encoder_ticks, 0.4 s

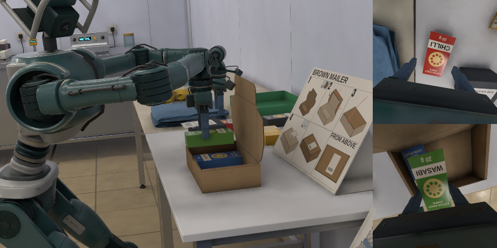R joints 96 22 -88 93 -86 97 -115, 460 -63 924, 1 -7 -100, 10 -99 7, 65. L joints 94 57 -94 69 -88 91 -163, 529 437 886, -1 1 -100, 8 -100 -1, 88. Torso joints 306. Base. Camera 443 -1549 1302, -2 97 -23, 100 1 -7
3139,2297,1041,3106,1071,3151,742,65,3118,2699,979,2838,1047,3084,190,88,306,0,0,2048

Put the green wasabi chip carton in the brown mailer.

3144,2420,1032,3118,1045,3171,590,60,3118,2699,978,2837,1047,3084,189,88,306,0,0,2048
